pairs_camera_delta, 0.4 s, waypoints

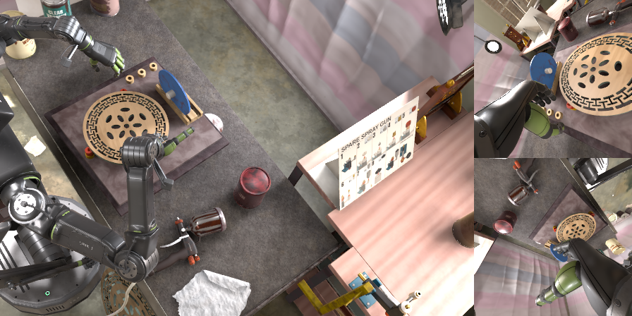R -157 -53 1322, 62 -44 65, -56 33 76, 96, tips 15 -12 123, 21 106 124, 4 106 126, -12 107 121, -27 101 104. L -453 -302 1668, -14 32 94, -98 -20 -8, 50, tips 15 -14 125, 21 -79 125, 4 -79 125, -12 -80 122, -27 -82 109. Base. Camera 2452, 17 -44 -88

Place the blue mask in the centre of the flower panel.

R: position x=+0 y=+0 z=+0 rotation rx=+0.0 ry=+0.0 rz=-0.1 thumb thumb_x=+0 thumb_y=+0 thumb_z=+0 index index_x=+0 index_y=+0 index_z=+0 middle middle_x=+0 middle_y=+0 middle_z=+0 ring ring_x=+0 ring_y=+0 ring_z=+0 little little_x=-1 little_y=+3 little_z=-1 | L: position x=+50 y=+28 z=+10 rotation rx=+15.9 ry=+13.7 rz=+13.8 grip=+1 thumb thumb_x=+0 thumb_y=+0 thumb_z=+0 index index_x=+0 index_y=+0 index_z=+0 middle middle_x=+0 middle_y=+0 middle_z=+0 little little_x=+0 little_y=+0 little_z=+0 | base forward=+0 left=+0 turn_left=+0.0
